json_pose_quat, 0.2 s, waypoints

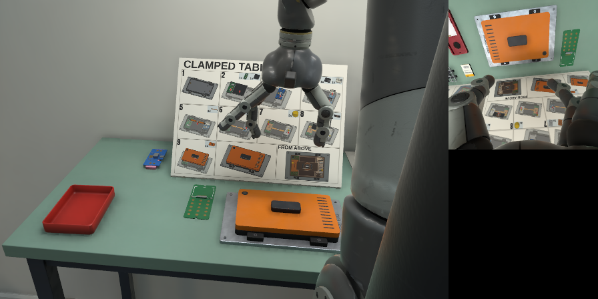R 509 -154 170, 0 0 -100, 59 81 0, 109, tips 0 -71 176, 30 125 157, 0 61 178, -30 122 159. Base. Camera -76 219 476, 82 -33 -46, -37 -93 2
{"arm": {"position": [0.509, -0.154, 0.170], "rotation": [0.001, -0.309, -0.951, 0.001], "gripper": 0.109, "thumb": [0.000, -0.071, 0.176], "index": [0.030, 0.125, 0.157], "middle": [0.000, 0.061, 0.178], "ring": [-0.030, 0.122, 0.159]}, "base": [0.000, 0.000, 0.000]}

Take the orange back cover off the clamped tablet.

{"arm": {"position": [0.501, -0.150, 0.160], "rotation": [0.001, -0.403, -0.915, 0.001], "gripper": 0.091, "thumb": [0.000, -0.063, 0.176], "index": [0.030, 0.124, 0.157], "middle": [0.000, 0.049, 0.178], "ring": [-0.030, 0.124, 0.157]}}
